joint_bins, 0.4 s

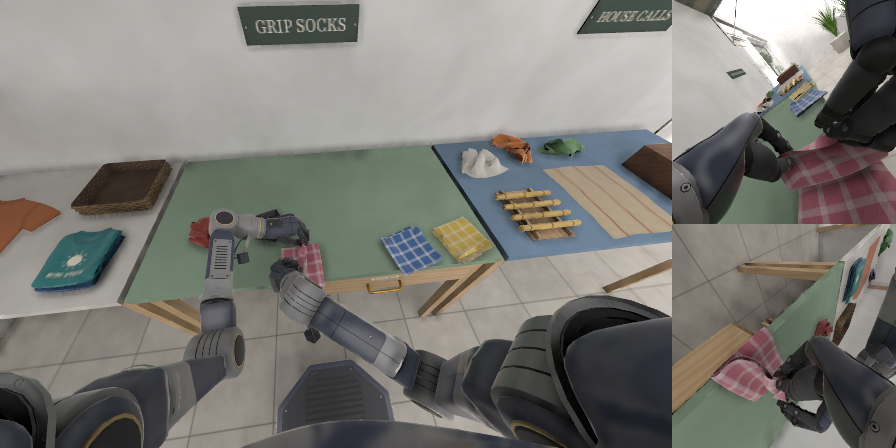R joints -38 9 -19 102 -20 -73 -51, 406 66 898, 70 -34 -62, 12 92 -37, 0, tips 13 41 125, 22 51 126, 1 50 127, -13 47 122, -28 49 109. L joints 4 28 1 67 63 -89 -85, 511 48 890, 6 -45 -89, -12 88 -45, 0, tips 15 -37 124, 21 -51 126, 9 -51 127, -12 -47 122, -28 -49 110. Torso joints 636. Base. Camera 108 -8 1491, 61 -7 -79, -12 -99 0

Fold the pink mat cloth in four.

122 138 124 110 123 123 133 0 128 128 128 128 128 128 128 128 128 128 128 128 128 128 128 134 128 132 114 137 124 111 0 128 128 128 128 128 128 128 128 128 128 128 128 128 128 128 128 128 128 128
